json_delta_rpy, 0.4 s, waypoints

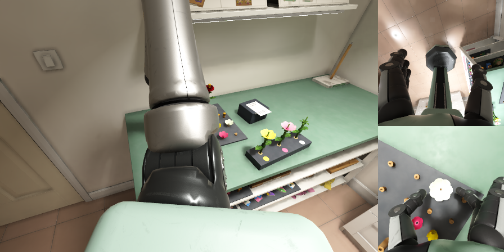R 134 -613 60, -28 22 -93, 58 81 1, 61, tips 0 -40 145, 23 101 131, 0 38 146, -23 96 135. L 485 33 294, 0 0 -100, 0 -100 0, 126, tips 0 76 145, 23 -74 147, 0 -74 147, -23 -74 147. Base. Head -86 41. Camera 59 -87 605, 5 -75 -65, -100 -7 0

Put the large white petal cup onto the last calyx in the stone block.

{"right": {"position": {"x": -0.3, "y": -0.6, "z": -22.4}, "rotation": {"roll": -0.1, "pitch": 0.0, "yaw": 0.0}, "thumb": {"thumb_x": 0.0, "thumb_y": -0.8, "thumb_z": 0.0}, "index": {"index_x": 0.0, "index_y": 2.4, "index_z": -2.4}, "middle": {"middle_x": 0.0, "middle_y": 0.3, "middle_z": 0.0}, "ring": {"ring_x": 0.0, "ring_y": 4.0, "ring_z": -3.6}}, "left": {"position": {"x": -0.1, "y": -0.1, "z": 0.0}}, "base": {"forward": 0.1, "left": 0.0, "turn_left": 0.0}}
